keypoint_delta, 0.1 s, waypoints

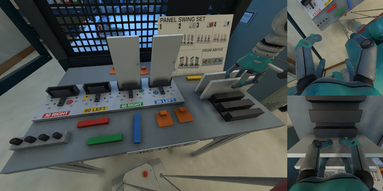R 385 267 306, 0 100 0, -81 0 59, 24, tips 0 -17 123, 21 0 123, 0 20 123, -21 0 123. L -220 -178 20, -1 100 0, 93 1 36, 92, tips 0 55 123, 51 0 123, 0 -51 123, -51 0 123. Base. Head -21 49. Camera 357, 0 75 66, 100 0 0

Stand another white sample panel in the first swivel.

R499500500495499507510500495t500506500i495500500m500495500r505500500 L498500500486499495519500507t500492500i488500500m500512500r512500500 B500500500
